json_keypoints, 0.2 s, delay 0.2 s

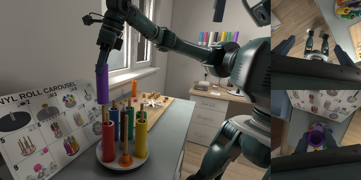R 655 -151 353, 28 -8 -96, -27 -96 0, 42. L 401 114 503, 0 0 -100, 0 -100 0, 110. Base. Camera 699 343 426, -31 -90 -29, -95 32 4
{"right": {"points": [620.9, -141.3, 468.0, 663.2, -121.1, 353.3, 646.8, -180.5, 353.4]}, "left": {"points": [400.7, 114.5, 622.6, 400.9, 49.5, 502.6, 400.7, 179.5, 502.6]}, "base": [0.0, 0.0, 0.000]}

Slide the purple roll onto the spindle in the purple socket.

{"right": {"points": [618.4, -142.8, 430.7, 660.8, -123.7, 316.4, 645.5, -179.4, 316.0]}, "left": {"points": [400.6, 114.5, 622.7, 400.7, 49.5, 502.7, 400.6, 179.5, 502.7]}, "base": [-0.1, 0.1, 0.000]}
